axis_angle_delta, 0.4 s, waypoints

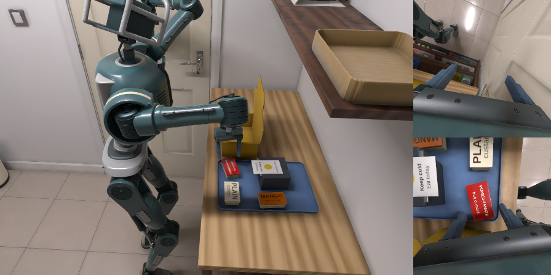R 391 -83 935, 4 -33 -94, -99 -12 0, 74. L 57 589 1190, 0 0 -100, 0 100 0, 110. Base. Camera 204 -982 1750, 8 78 -62, 100 -9 2

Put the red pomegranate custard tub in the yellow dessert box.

right position: 0.5 -2.2 -4.4; rotation: -0.08 0.18 -0.98 0.6
left position: 0.0 0.0 0.0
base: 0.0 0.0 0.0
